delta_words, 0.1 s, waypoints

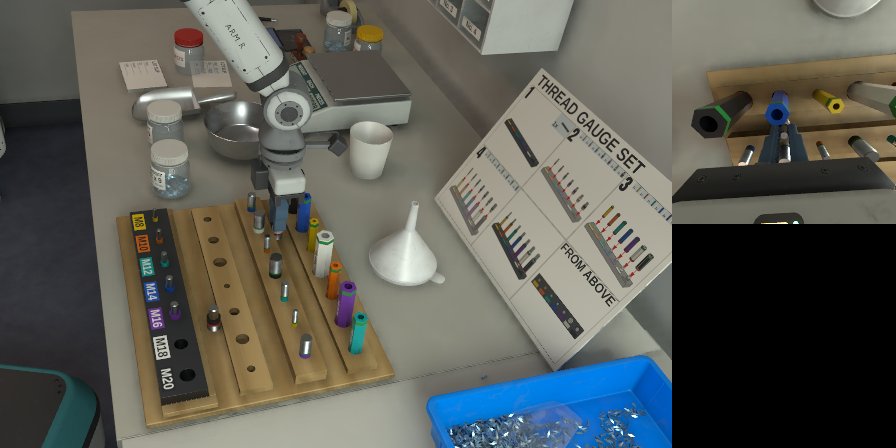R -20 734 896, 0 100 0, 31 0 -95, 11. Base. Camera 782, 7 63 77, 99 -10 0

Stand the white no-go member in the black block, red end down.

R up 10 tipaway 0 close 11 B499500500
